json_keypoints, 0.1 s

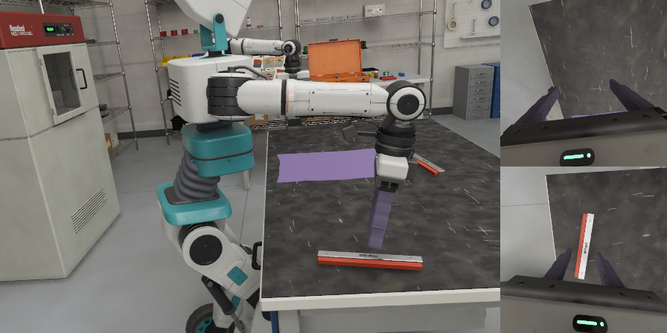R 180 -655 213, -15 10 -98, 56 83 0, 60. L 448 276 265, 0 0 -100, 92 -40 0, 128. Base. Camera -248 -1267 606, 28 91 -31, 94 -32 -9
{"right": {"points": [198.2, -667.0, 331.4, 158.0, -688.1, 213.4, 202.9, -622.1, 213.3]}, "left": {"points": [447.8, 276.7, 385.2, 515.6, 246.7, 265.3, 380.0, 306.0, 265.2]}, "base": [0.0, 0.0, 0.000]}

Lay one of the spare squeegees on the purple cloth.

{"right": {"points": [194.0, -665.3, 300.6, 154.2, -686.5, 182.5, 199.1, -620.5, 182.5]}, "left": {"points": [447.8, 276.7, 385.2, 515.5, 246.7, 265.2, 379.9, 306.0, 265.1]}, "base": [-0.1, 0.0, 0.000]}
